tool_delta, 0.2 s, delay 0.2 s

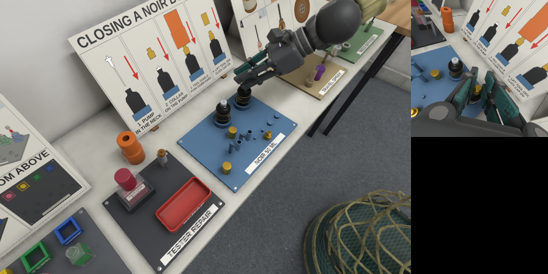R 98 419 472, -74 67 4, 6 0 100, 18. Base. Camera 524, -1 83 56, 100 2 0

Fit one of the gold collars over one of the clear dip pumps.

R500500500500500500512
